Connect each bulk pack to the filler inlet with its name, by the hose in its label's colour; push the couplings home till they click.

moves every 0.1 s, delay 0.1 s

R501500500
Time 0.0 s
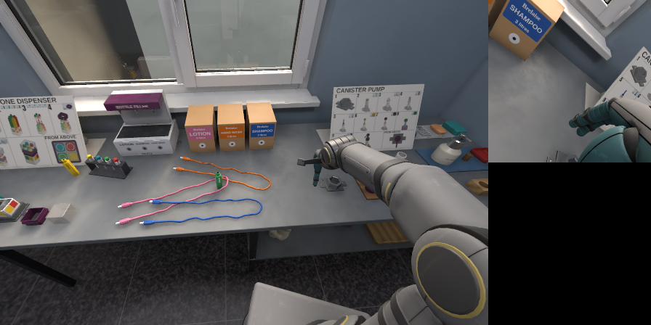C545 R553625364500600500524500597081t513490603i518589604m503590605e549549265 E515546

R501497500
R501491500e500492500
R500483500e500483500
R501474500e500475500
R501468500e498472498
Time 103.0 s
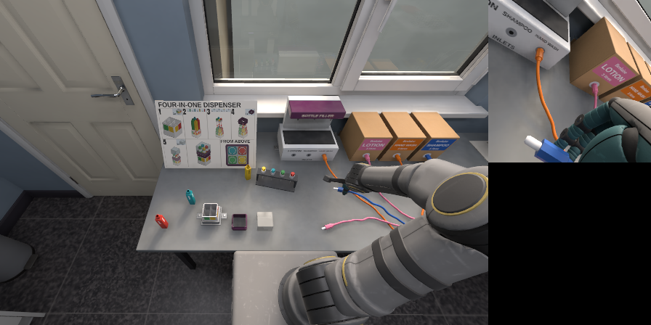C551 R583659350501600493561505579010t512528604i520551606m505550605e566554279 E500552

R483508545507526508500e523526533
R484513543506527508500
R485518540504527508500
R486524538503528508500
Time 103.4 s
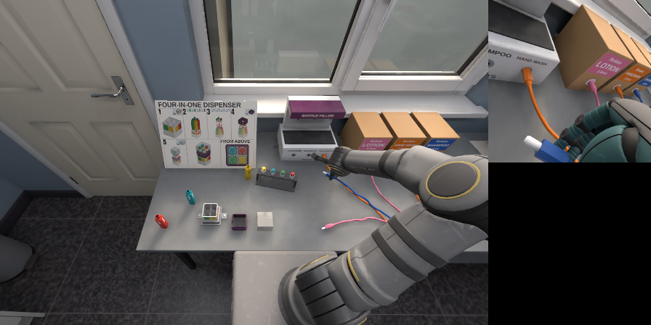C552 R578661364491600501579506561010t511528604i520551606m505550605e571561287 E500552

R487529535502529507500
R488534533502530506500
R489537530502531504500
R490534525502528502500e492540538
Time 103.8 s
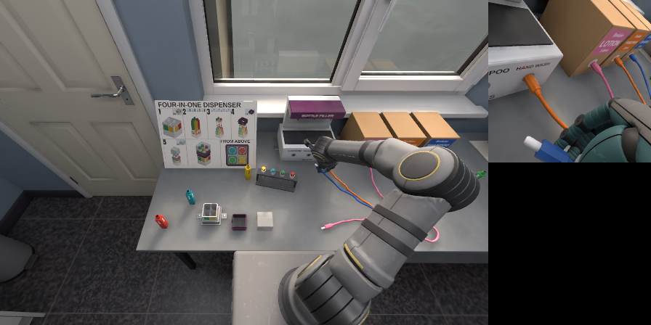C552 R573672378483598509595514527010t511528604i520551606m505550605e573577306 E500552

R492528519502524500500e491534530
R495517511502515499500
hold
R499501502501502500500
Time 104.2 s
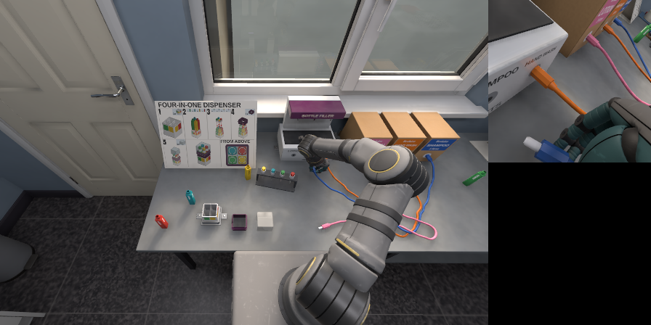C552 R570681384486598514599514503010t511528604i520551606m505550605e571585313 E500552

R500499500
hold
hold
hold
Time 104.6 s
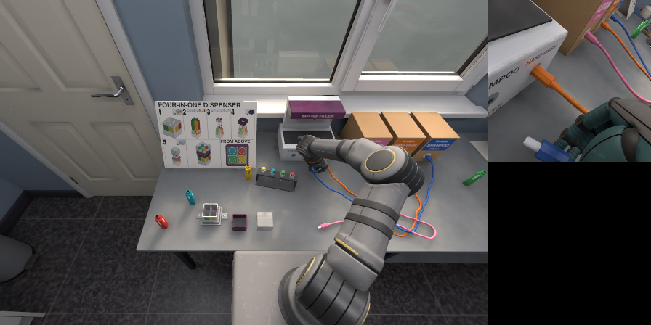C552 R570681384486598515599514501010t511528604i520551606m505550605e570586314 E500552

hold
hold
R500500499
hold
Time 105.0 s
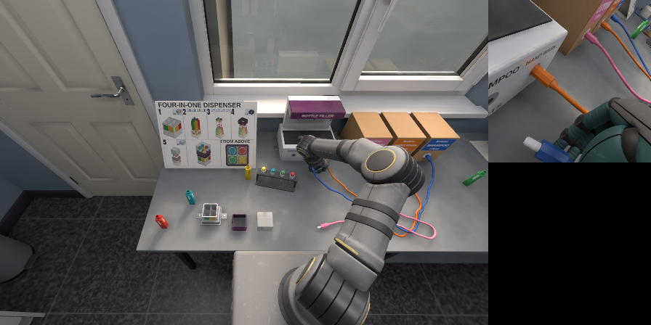C552 R570681384486598515599514501010t511528604i520551606m505550605e570586314 E500552

hold
hold
R500499508499505501500
R500499516499510501500
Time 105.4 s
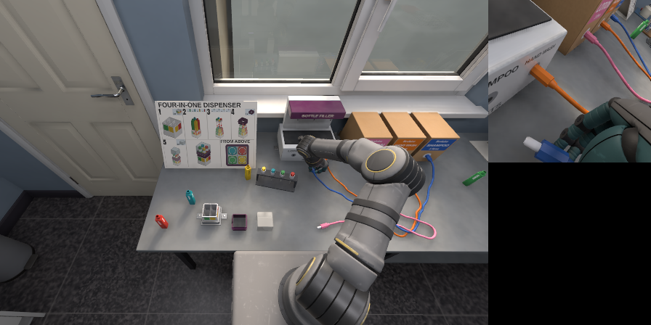C552 R570681384486598515599514501010t511528604i520551606m505550605e570586314 E500552

R499499523499514502500
R499499524500514502500
R499499522500510502500
R500499519500506501500
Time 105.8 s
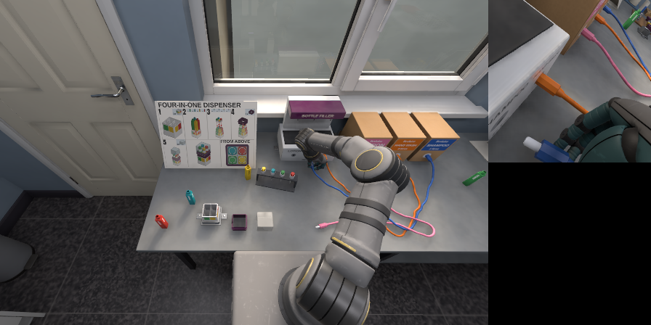C552 R570681390486598516598516488010t511528604i520551606m505550605e567591318 E500552

R500500515500503500500
R500500511
R500500509
R500500508
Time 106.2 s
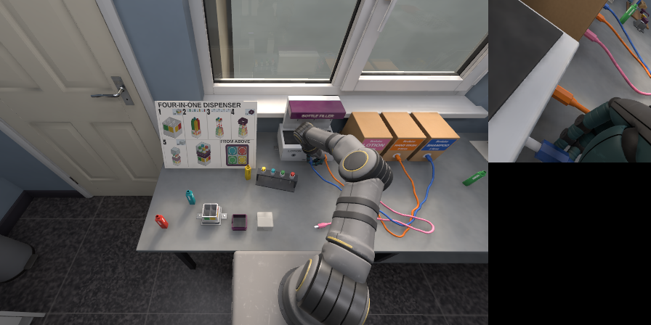C552 R570681396486598517597517482010t511528604i520551606m505550605e564596321 E500552

R500499507
R499499508500501500500
R498499508500502500500
R498499508500502501500
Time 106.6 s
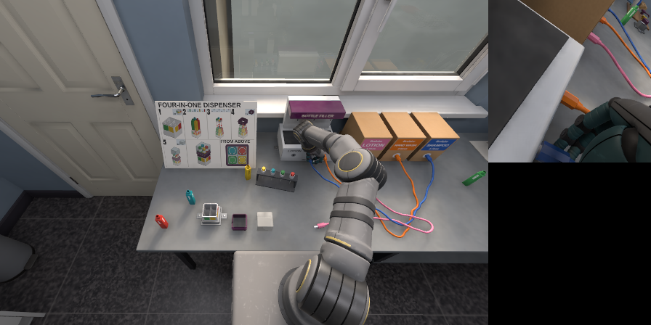C551 R569681399487598517597516481010t510529604i520551606m505551605e562598323 E500552

R498498507501502501500
R497498508501502501500
R497498509501502500500
R497499510500502500500
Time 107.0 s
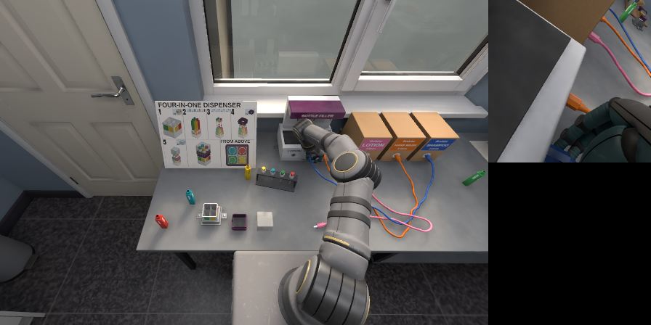C551 R569681400486598517596517479009t509529604i520551606m504551605e561600324 E500552

R497498510
R497498510501501501500
hold
R498498506
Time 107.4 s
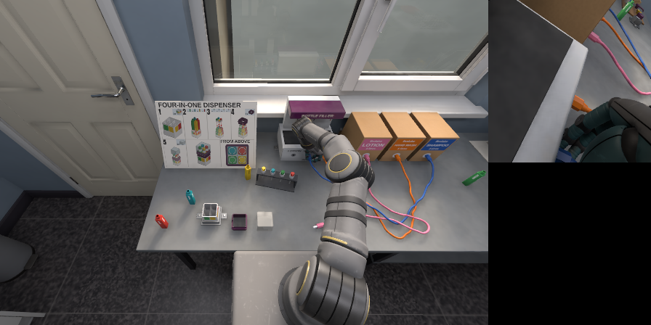C551 R569681401487598516596517476009t509530603i520552606m504552606e559602325 E500552

R499499503501498500500
R501500499501496499500
R501500498
hold
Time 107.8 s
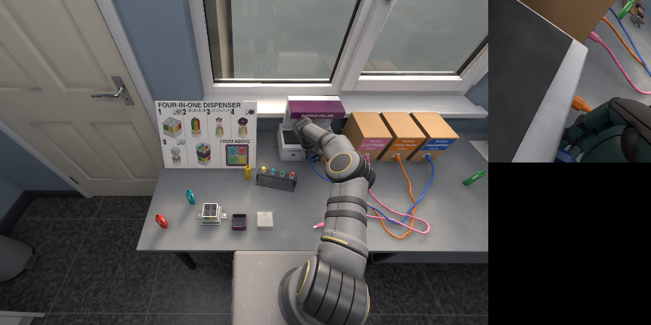C551 R569681401486598516596517477009t509530603i520552606m504552606e559601325 E500552

R501500500501499500500
hold
hold
Rt505521492m500488495
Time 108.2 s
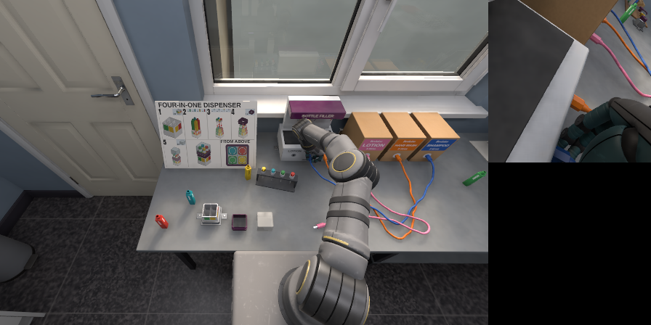C552 R569681400487598517596517479009t510530604i520552606m505552605e560600324 E500552

Rt504514495i499490496m500493496
Rt503500500i500501499m501502499
Rt503490501i500509499m501509500
Rt502488500i499510499m501509500
R500499500t502488500i499509499m500508500
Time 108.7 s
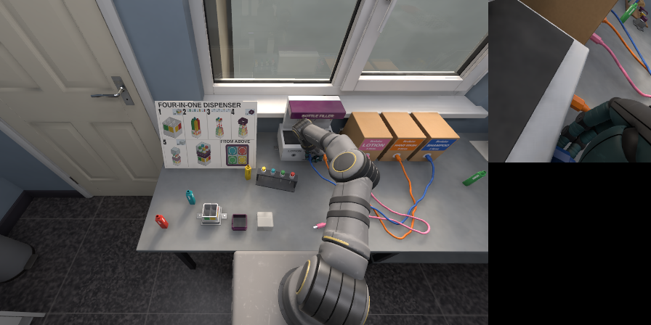C552 R569681400487598517596517479019t512525604i520556605m506556605e560600324 E500552

Rt500495500i500504500m500503500
Ri500501500
Rt500501500i500499500
Ri500499500m500499500
R501499499
R502491495e507493495
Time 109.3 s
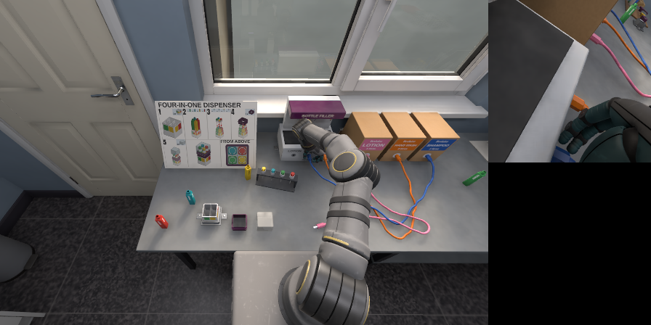C552 R569681400487598517596517480031t513518604i520561605m506561605e560599324 E500552

R503482489e512483490
R503478478e518473484
R503480470
R502486468
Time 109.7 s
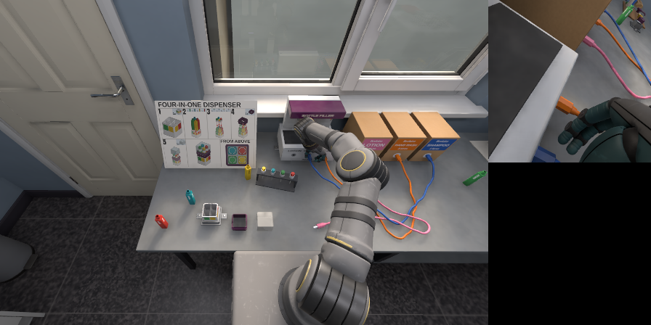C552 R570676397487598518596517480030t513518604i520561605m506560605e564595321 E500552

R501491473
R500495483
R500498492
hold
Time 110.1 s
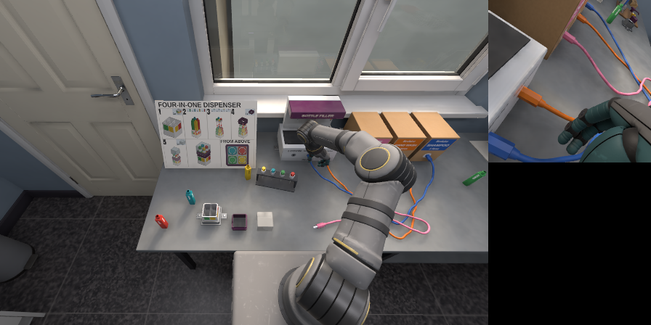C552 R570672388487597518596517480030t513518604i520561605m506560605e568586315 E500552

hold
hold
R502498494499490499500
R503495487499480498500
R505493481499472497500
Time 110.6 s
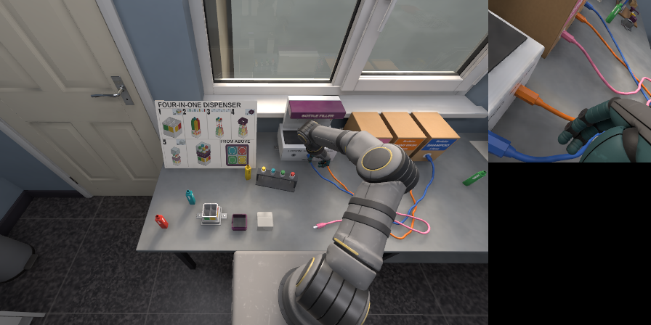C552 R570672387486598517597517481030t513518604i520561605m506560605e569585315 E500552

R505492478499469497500e512474473
R505493477499469496500e512476472
R504494477499470496500
R504496477499471496500
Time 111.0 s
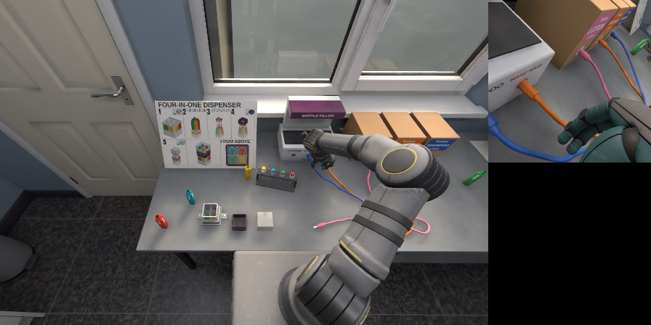C552 R572670380485598511598513515030t513518604i520561605m506560605e572576306 E500552

R503497477498472497500
R503498476498473497500
R502498476498473498500
R502499477498474498500e503486475
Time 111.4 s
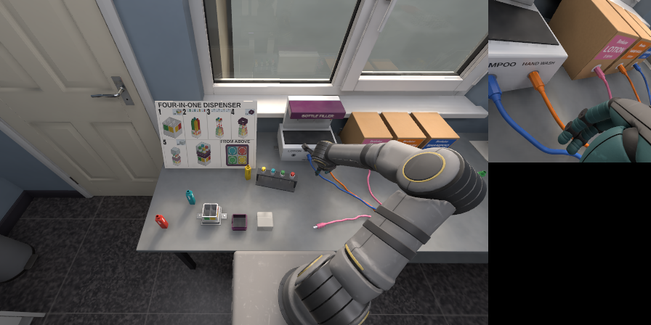C552 R573669372487599505588509547030t513518604i520561605m506560605e574569298 E500552

R502501477498474498500
R502502477498475498500
R501503477498476498500
R500504477498476499500
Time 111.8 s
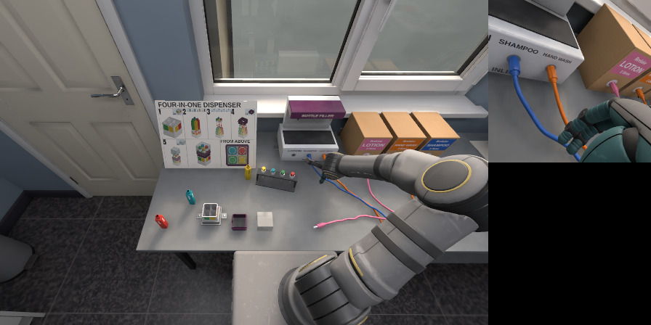C552 R574669364490599499570508571030t513518604i520561605m506560605e575565290 E500552

R500506477498477500500
R500507476498477501500
R500507476499477501500
R500507476499478502500
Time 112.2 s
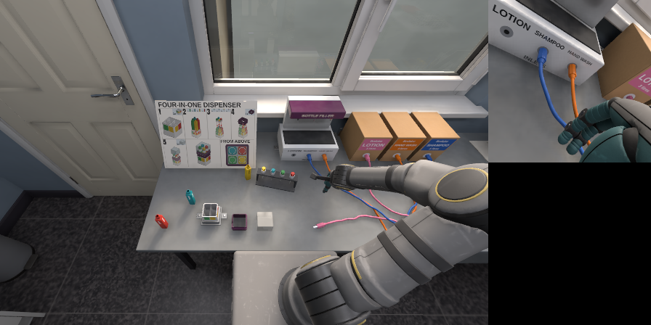C552 R574671356491599494547509588030t513518604i520561605m506560605e575562284 E500552

R499507476500478502500
R499508476500479502500
R499508476501479503500
R499508476502480503500
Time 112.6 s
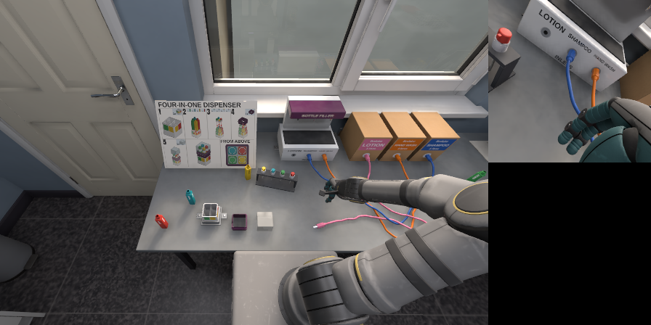C552 R574673347492599492523510597030t513518604i520561605m506560605e578562277 E500552

R500507476502480503500
R500507476503481503500
R500507476503481504500
R499508476504481504500
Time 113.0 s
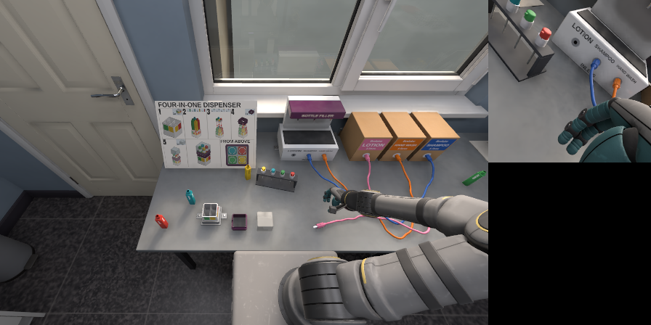C551 R574676338490599492496507600030t513518604i520561605m506560605e583565268 E500552

R500508476504482504500e507507486
R500507479505484503500e505506490
R500505485505486503500e504504493
R500502491504491502500
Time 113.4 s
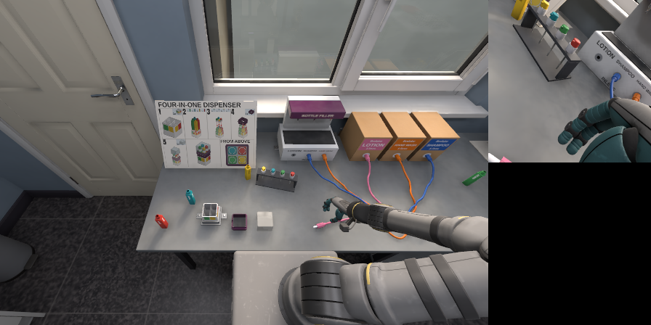C551 R574678331487599495478502597030t513518604i520561605m506560605e584567265 E500552

R500501496502495501500
hold
hold
R500500501
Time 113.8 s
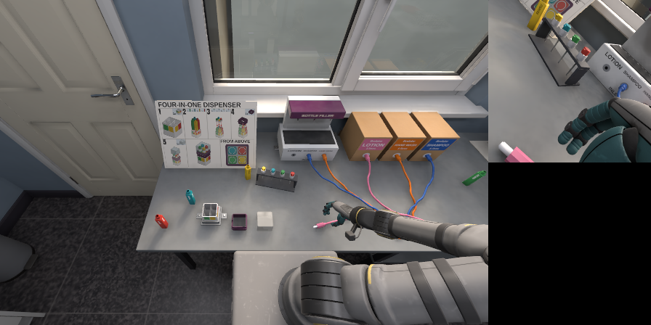C551 R574679328486599497469498595030t513518604i520561605m506560605e585568263 E500552

hold
hold
R500500501
R500500502
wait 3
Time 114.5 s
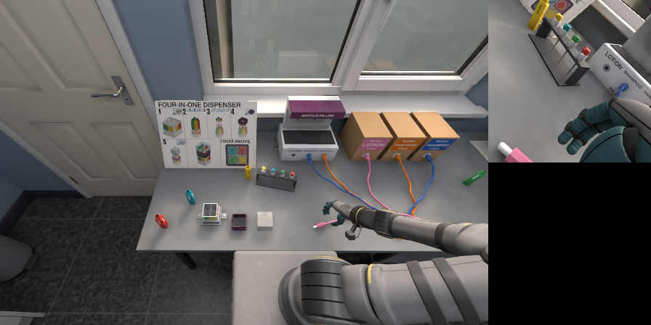C551 R574679329486599497469498595030t513518604i520561605m506560605e585568264 E500552

R495508498
R491517496
R490523496
R492523497500501500500
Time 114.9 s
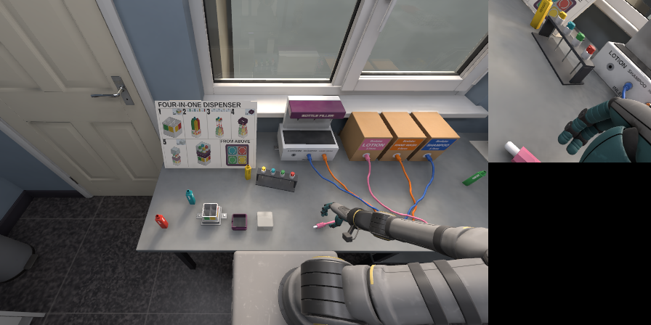C551 R572682328486599497469498595030t513518604i520561605m506560605e587570263 E500552

R495521498
R497518499
R499512500
hold
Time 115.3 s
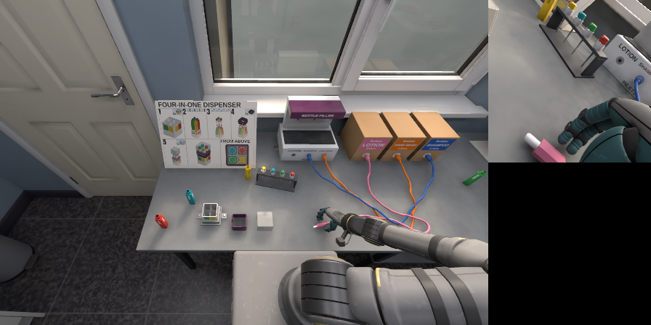C551 R570689327486599498470498595030t513518604i520561605m506560605e592578261 E500552

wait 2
Rt500502500i500498500m500498500
Rt500504500i500496500m500496500
hold
Rt500504500i500496500m500496500
